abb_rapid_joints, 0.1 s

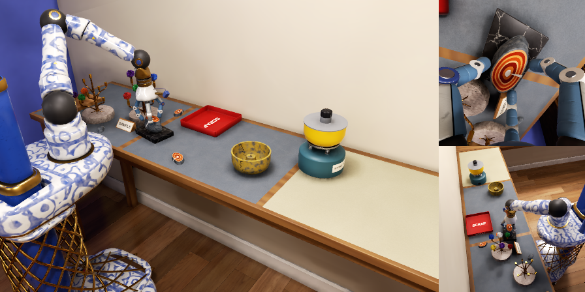R joints -51 47 -78 126 57 57 138, 417 -68 931, 2 -3 -100, -95 32 -2, 63, tips 0 -43 147, 32 18 146, -33 19 146. Torso joints 549. Base. Camera -694 -1073 1631, 74 45 -50, 50 -86 -3
MoveAbsJ [-51.0,46.6,-78.0,125.9,56.8,56.6,138.3], vmax, fine, tool0;
g_MoveTo 62.9;
Set_thumb [0.0,-43.1,146.8];
Set_index [32.2,17.8,145.8];
Set_middle [-33.5,19.0,146.2];
Set_torso [549.2];
Set_base [0.0,0.0,0.0];

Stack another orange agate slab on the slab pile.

g_MoveTo 66.7;
Set_thumb [0.0,-41.4,146.0];
Set_index [34.8,20.4,146.7];
Set_middle [-36.0,20.8,146.1];
Set_base [0.0,0.1,0.0];
